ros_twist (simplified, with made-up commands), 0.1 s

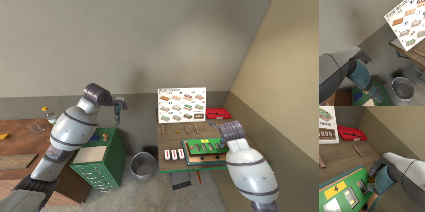R 565 -376 78, -1 -1 -100, 59 -81 0, 28, tips 21 34 153, 34 82 154, 9 83 154. L 649 298 210, 0 0 -100, -100 0 0, 119, tips 21 13 152, 30 -130 154, 6 -130 154. Base. Camera 141 7 683, 79 6 -61, 8 -100 0

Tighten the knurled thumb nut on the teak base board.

right_twist: {linear: {x: 0.000, y: -0.004, z: 0.000}, angular: {x: 0.04, y: 0.01, z: 1.92}}
right_gripper: {position: 0.027}
right_thumb: {thumb_x: 0.000, thumb_y: 0.000, thumb_z: 0.000}
right_index: {index_x: 0.000, index_y: 0.000, index_z: 0.000}
right_middle: {middle_x: 0.000, middle_y: 0.000, middle_z: 0.000}
left_twist: {linear: {x: 0.000, y: 0.000, z: 0.000}, angular: {x: 0.00, y: 0.00, z: 0.00}}
left_gripper: {position: 0.119}
left_thumb: {thumb_x: 0.000, thumb_y: 0.000, thumb_z: 0.000}
left_index: {index_x: 0.000, index_y: 0.000, index_z: 0.000}
left_middle: {middle_x: 0.000, middle_y: 0.000, middle_z: 0.000}
cmd_vel: {linear: {x: 0.000, y: 0.000}, angular: {z: 0.00}}
